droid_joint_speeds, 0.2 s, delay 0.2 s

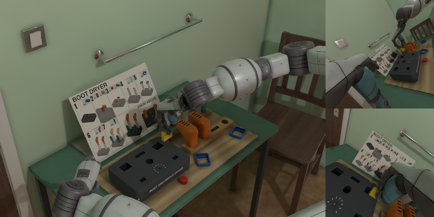R joints 75 38 -79 92 30 -76 80, 798 -167 175, 5 -2 -100, 94 -34 6, 8, tips 22 45 153, 31 73 154, 6 73 154. L joints 59 29 -27 55 96 -69 -71, 867 247 212, 18 -38 -91, -38 82 -42, 119, tips 22 14 152, 30 -130 154, 6 -130 154. Torso joints 553. Base. Camera 271 1013 1183, 34 -74 -58, -91 -42 0

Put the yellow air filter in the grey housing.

[0.05, -0.45, -0.01, -0.63, -0.02, 0.17, -0.11, 1.00, 0.000, 0.000, 0.000, 0.000, 0.000, 0.000, 0.000, 0.000, 0.000, 0.00, 0.00, 0.00, 0.01, 0.00, 0.00, 0.01, 0.00, 0.000, 0.000, 0.000, 0.000, 0.000, 0.000, 0.000, 0.000, 0.000, -0.001, 0.000, 0.000, 0.00]
